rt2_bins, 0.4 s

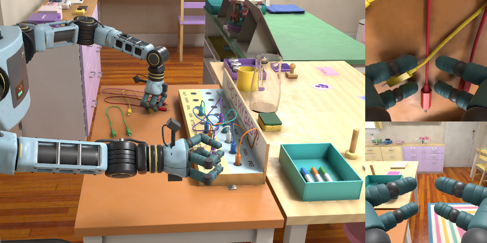R 642 -459 226, 100 0 0, 0 -100 1, 19, tips 19 -18 109, 19 18 109, -19 18 109, -19 -18 109. L 514 325 -6, -9 5 -99, 44 90 1, 19, tips 19 18 109, 19 -17 109, -19 -18 108, -19 18 108. Base. Camera 461 -1283 696, 10 90 -42, 100 -9 2

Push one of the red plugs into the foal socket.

0 128 128 128 128 128 128 212 128 128 128 128 128 128 128 128 128 128 128 128 128 127 126 123 119 128 212 128 128 128 128 128 128 128 128 129 128 129 129 128 128 128
